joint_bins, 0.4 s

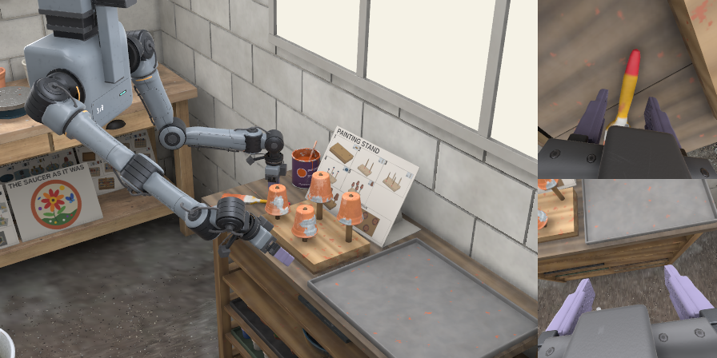R joints 57 1 48 46 -43 -88 -43, 734 -298 1177, 39 52 -76, 80 -59 0, 94. L joints 11 5 25 75 -4 -87 -12, 454 442 904, -1 0 -100, 16 -99 0, 50. Torso joints 725. Base. Camera 1303 -1848 2300, -31 82 -48, 94 35 -1

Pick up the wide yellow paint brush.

128 128 128 128 128 128 128 255 133 131 125 100 129 150 129 136 128 128 128 128
